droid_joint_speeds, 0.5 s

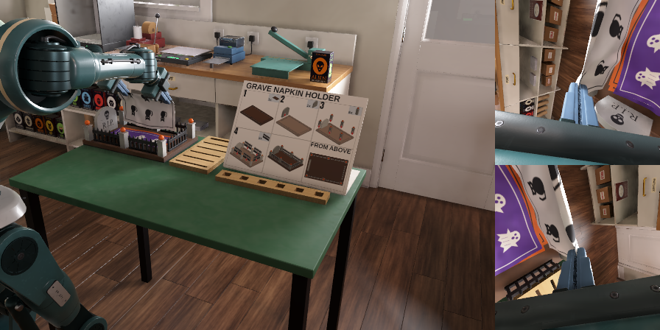R joints 81 -1 -95 40 54 -52 -34, 725 -27 171, 65 -1 -76, 76 0 65, 2. L joints 78 22 -90 59 51 -51 -38, 724 164 174, 66 0 -75, -75 0 -66, 2. Torso joints 461. Base. Camera -549 -937 634, 82 38 -42, 43 -90 2

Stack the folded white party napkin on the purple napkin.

[-0.04, 0.08, -0.04, 0.18, -0.09, -0.01, 0.13, 1.00, -0.02, 0.03, -0.09, 0.08, -0.02, 0.03, 0.11, 0.99, -0.002, 0.000, 0.000, 0.000]
